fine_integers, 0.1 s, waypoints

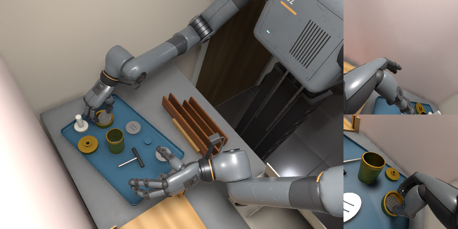R 619 -219 51, 0 0 -100, 97 25 -1, 36, tips 17 19 124, 26 72 125, 6 72 125, -13 40 66. L 586 86 198, 47 -80 -37, -86 -51 1, 96, tips 17 13 122, 29 -106 123, 6 -107 125, -13 -40 67. Base. Camera 723 312 832, -35 -45 -82, -87 47 12
61893,-21936,5056,-19275,-24775,68,3635,1718,1929,12381,2583,7238,12510,560,7188,12456,-1309,3999,6644,58575,8558,19763,19327,-10932,13027,9600,1682,1294,12185,2906,-10597,12349,560,-10689,12459,-1310,-4030,6693,0,0,0

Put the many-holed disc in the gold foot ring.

61871,-21913,5037,-19261,-24792,73,3596,1709,2025,12379,2577,7276,12508,560,7264,12481,-1324,3995,6724,58572,8554,19756,19395,-10880,13083,9600,1683,1261,12197,2905,-10594,12350,560,-10686,12460,-1300,-4031,6683,15,0,-2
